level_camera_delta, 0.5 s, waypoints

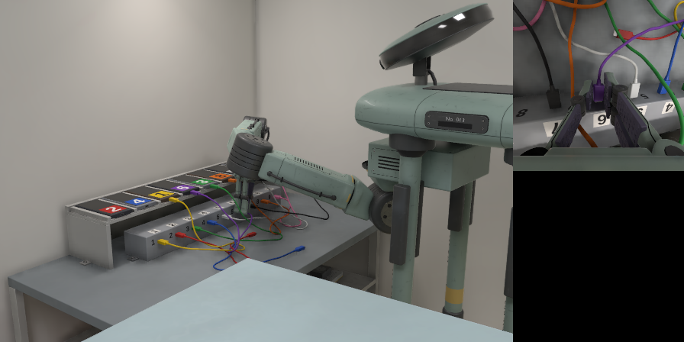R -46 512 1645, -14 97 -21, -58 -26 -78, 16. Base. Camera 570, 0 23 97, 100 2 0

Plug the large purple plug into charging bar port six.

R502500499501500502493 B501500500
